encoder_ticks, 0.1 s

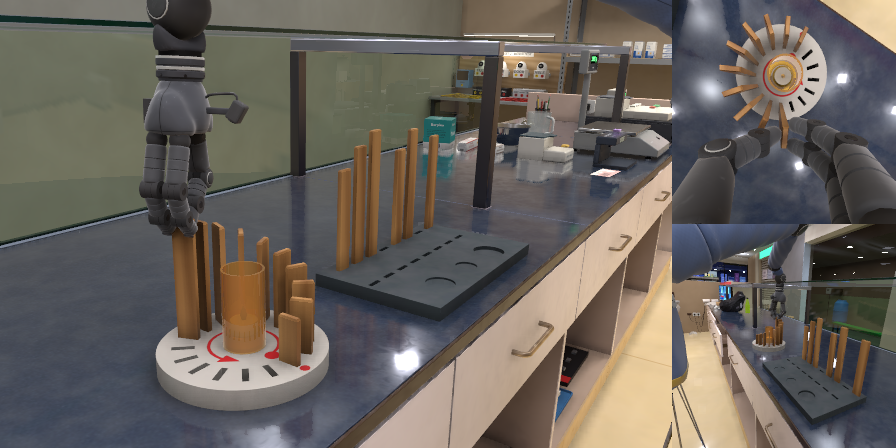R joints 117 -8 -114 77 -65 33 71, 770 279 200, -1 6 -100, -28 96 6, 7, tips 0 -15 175, 15 15 177, -15 15 177. Torso joints 614. Base. Camera 222 863 423, 46 -84 -28, -87 -49 2
3380,1958,749,2921,1313,2424,2852,7,0,-15,175,15,15,177,-15,15,177,614,0,0,2048

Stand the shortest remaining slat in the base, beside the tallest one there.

3385,1959,752,2921,1309,2428,2851,7,0,-14,175,15,15,177,-15,14,177,614,0,0,2048
